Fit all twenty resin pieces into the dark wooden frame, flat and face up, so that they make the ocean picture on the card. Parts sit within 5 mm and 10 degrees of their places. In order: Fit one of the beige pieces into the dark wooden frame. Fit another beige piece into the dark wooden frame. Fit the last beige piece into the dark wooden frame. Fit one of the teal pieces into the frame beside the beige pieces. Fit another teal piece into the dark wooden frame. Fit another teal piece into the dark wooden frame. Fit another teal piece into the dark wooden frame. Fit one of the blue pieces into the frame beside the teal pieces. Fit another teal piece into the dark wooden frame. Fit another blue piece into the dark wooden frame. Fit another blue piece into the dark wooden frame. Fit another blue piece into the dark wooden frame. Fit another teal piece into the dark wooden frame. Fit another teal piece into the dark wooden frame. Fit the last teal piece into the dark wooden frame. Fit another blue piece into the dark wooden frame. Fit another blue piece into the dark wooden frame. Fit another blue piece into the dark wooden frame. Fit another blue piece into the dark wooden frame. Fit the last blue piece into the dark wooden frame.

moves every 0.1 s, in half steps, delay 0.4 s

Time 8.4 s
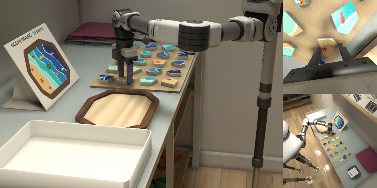C522 R483652669500600500551500414055e538592596

R492486449500472500500
R488492420500456500500
R484498394500442500500
R482500380500434500500
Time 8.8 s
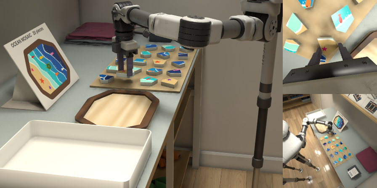C522 R483646669500600500552500415055e538588596

R481500373500430500500
R481498373500430500500
R481498373500430500500
R481500373499430501500
